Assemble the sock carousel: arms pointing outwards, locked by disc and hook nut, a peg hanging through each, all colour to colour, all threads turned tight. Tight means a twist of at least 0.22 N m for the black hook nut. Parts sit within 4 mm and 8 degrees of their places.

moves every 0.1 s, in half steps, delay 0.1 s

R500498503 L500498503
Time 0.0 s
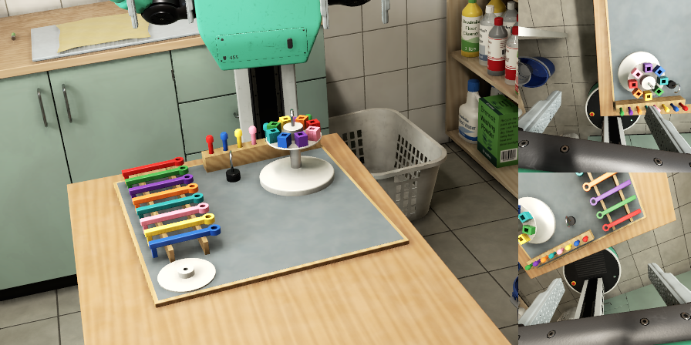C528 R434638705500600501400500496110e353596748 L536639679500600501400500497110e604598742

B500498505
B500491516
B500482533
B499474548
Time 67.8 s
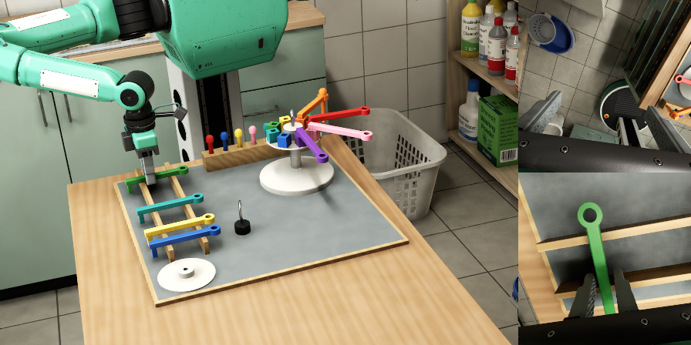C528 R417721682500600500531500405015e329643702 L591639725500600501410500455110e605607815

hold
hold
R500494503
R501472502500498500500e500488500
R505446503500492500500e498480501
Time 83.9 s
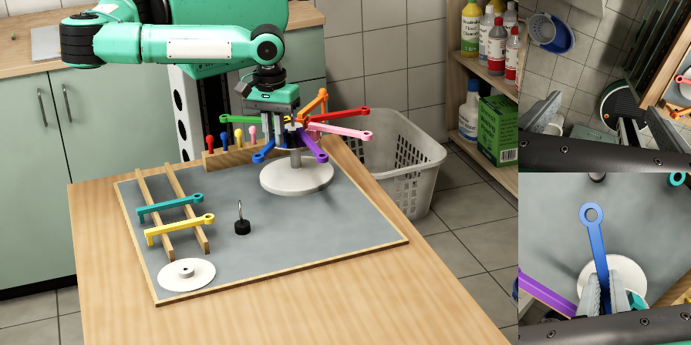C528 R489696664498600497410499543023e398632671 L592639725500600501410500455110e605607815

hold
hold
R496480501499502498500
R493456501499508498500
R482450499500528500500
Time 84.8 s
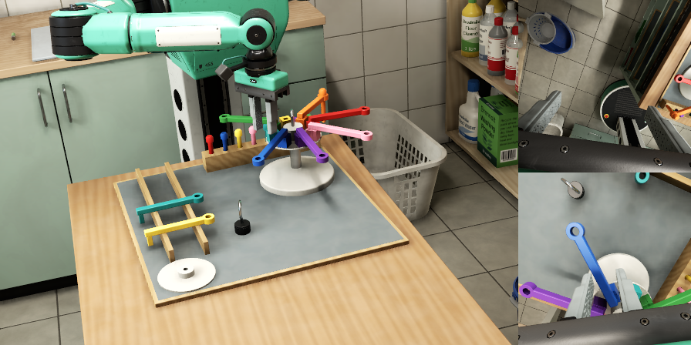C528 R484687662498600498431500572030e392627672 L592639726500600501411500455110e605607815

R437508486502610499500e451498509
R437514486500612500500e451504509
R437518486499612498500e449506510
R437526486499612498500e448510511
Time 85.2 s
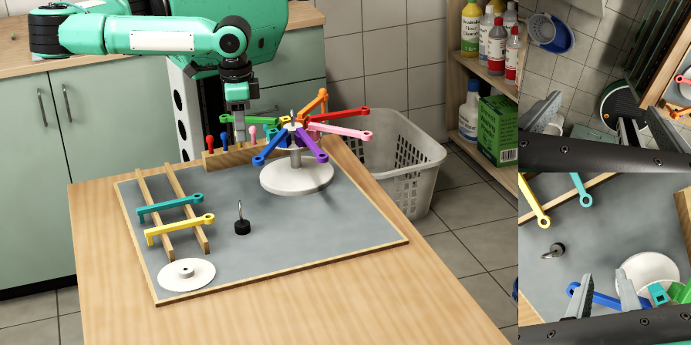C528 R471689659497600500504500600030e381626674 L592639725500600501411500455110e605607815

R437528486500612497500e449510513
R439528485500612497500e454510514
R439528485500612500500
R439528485500612500500
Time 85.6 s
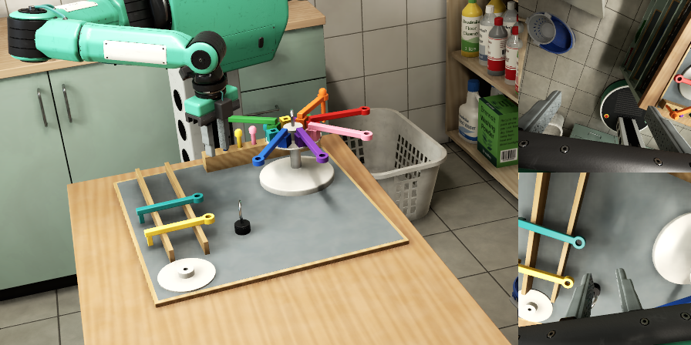C528 R458694656499600501575500566030e369628677 L591639725500600501411500455110e605607815

R439528485500612500500
R439528485499610498500e458508518
R439528485497610500500
R439526485498610501500
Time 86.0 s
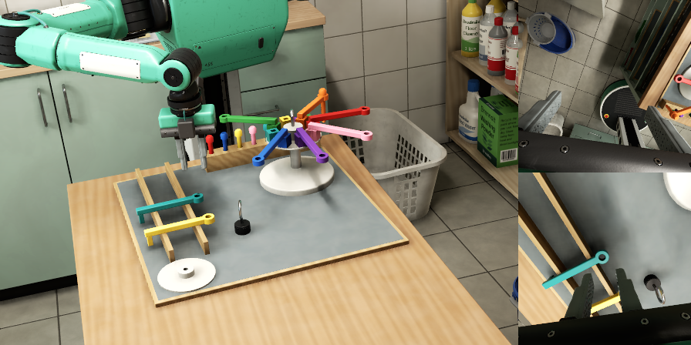C528 R445701652500600501599500490030e358631681 L591639725500600501410500455110e605607815

R440528486500610500500
R444528488500604500500
R450524489500590500500e476506514
R462516492500566500500e483502511
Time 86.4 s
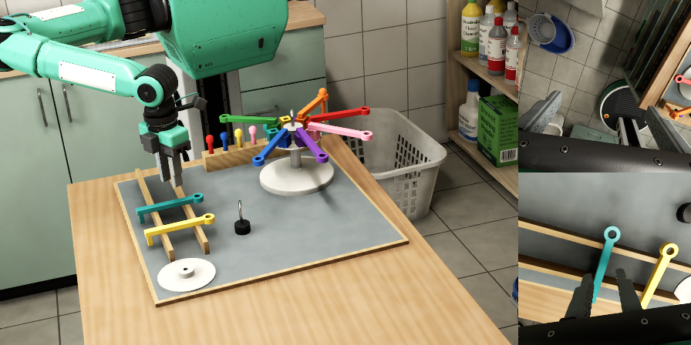C528 R433707649500600500563500422030e349634686 L591639725500600501411500455110e605607815

R476508496500544500500
R489504499500522500500
R497498500498508501500
hold
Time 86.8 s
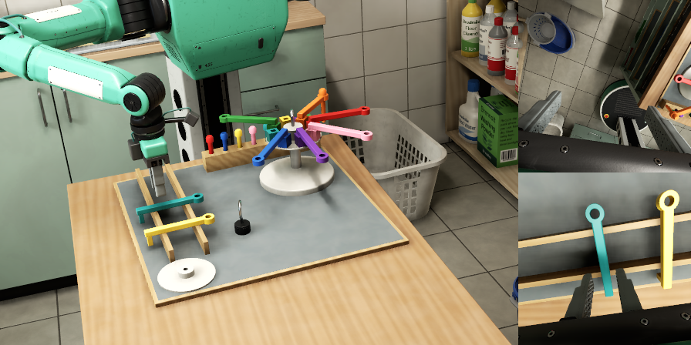C528 R428710648500600500532500405030e346635688 L591639725500600501411500455110e605607815

R500498503
hold
hold
R500518503
R500536503
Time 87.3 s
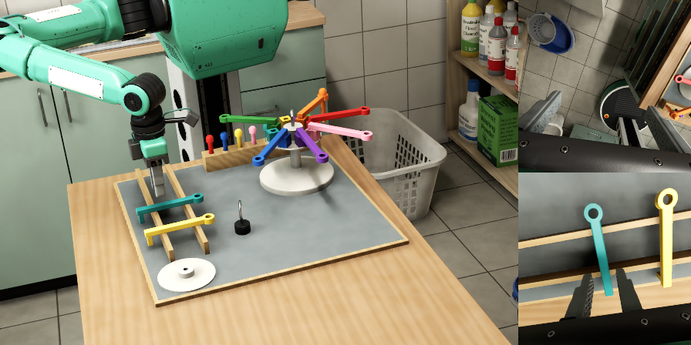C528 R427710648500600500531500405030e346635688 L591639725500600501410500455110e605607815

R500544503
R501540502
R500530503
R500518503500500500494
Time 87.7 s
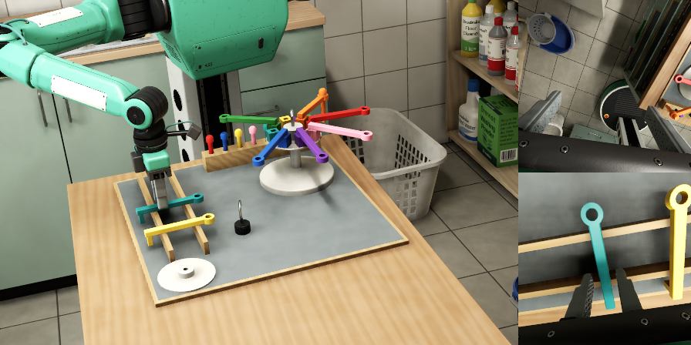C528 R428718648500600500531500405030e347638687 L591639725500600501411500455110e605607815

R500508503
hold
R498498501
R498498501500500500476
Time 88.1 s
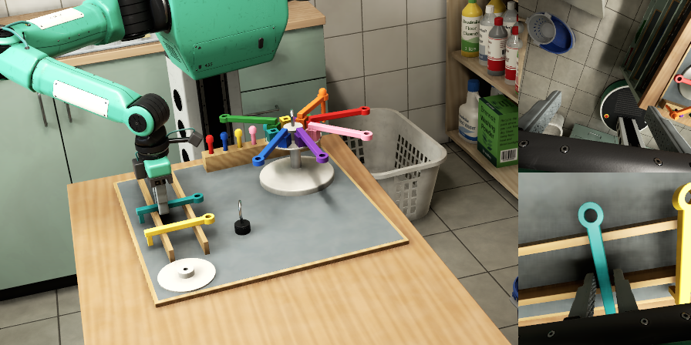C528 R428721648500600500531500405024e348639686 L591639725500600501410500455110e605607815

hold
hold
hold
R500492503
R500470503499498498500
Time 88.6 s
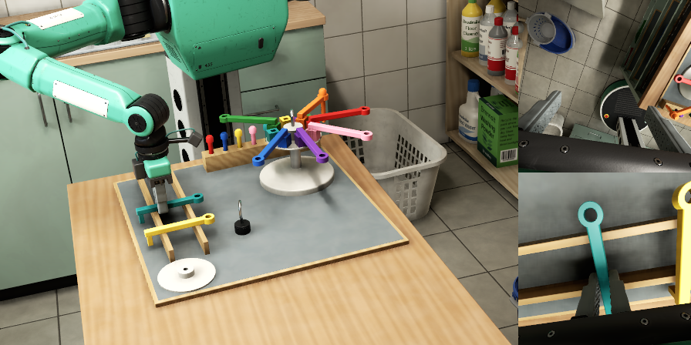C528 R428721648500600500531500405013e348639686 L591639725500600501411500455110e605607815

R504446505499492498500
R514436512500472500500e509474498
R528440519501450502500
R543452527501424502500
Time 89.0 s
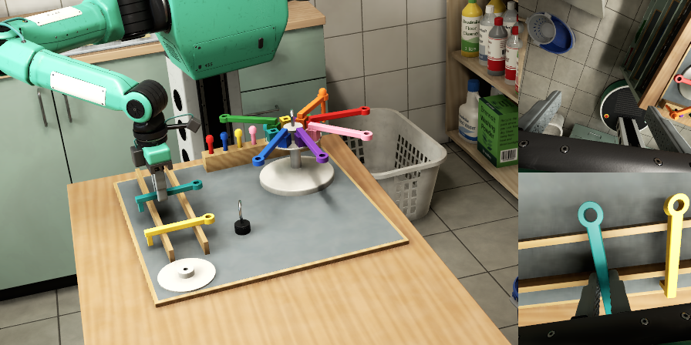C528 R429712649500600500540500408013e347636687 L591638725500600501410500455110e605607815

R553464534500404500500
R557468536500394500500e538484480
R557470536500392500500e542482479
R557468536498394501500e546486478
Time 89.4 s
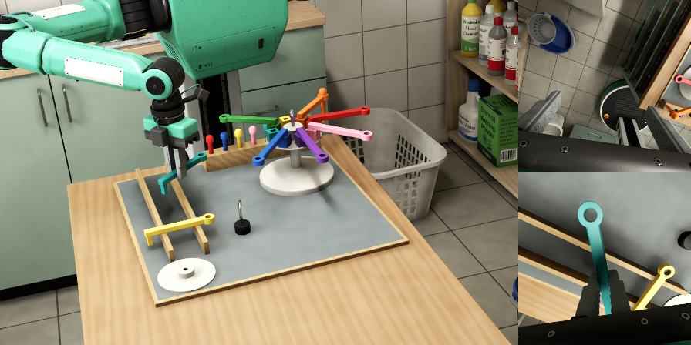C528 R439704655500600500587500451013e353632684 L591639725500600501411500455110e605607815

R559468538500392500500e545486479
R559470538500392500500e546486481
R557470536499394498500e547486482
R557470536500394500500e552488481
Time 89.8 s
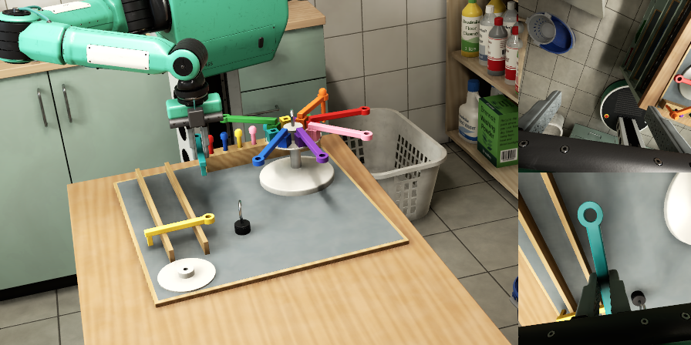C528 R451698662500600500596500527013e362629680 L591639725500600501411500455110e605607815

R557468536500392500500e555488482
R557468536500392500500e553490483
R557468536500394500500e554492485
R554470536500398500500e553494486
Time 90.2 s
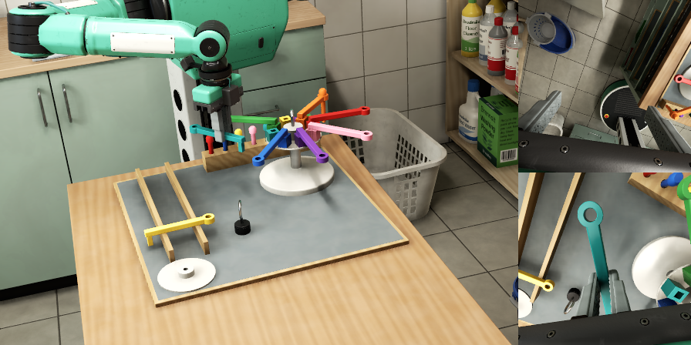C528 R464691669500600500549500587013e372626677 L591639725500600501410500455110e605607815

R549474532500404500500e550494488
R540482527500420500500
R529492520500440500500
R517506512500464500500
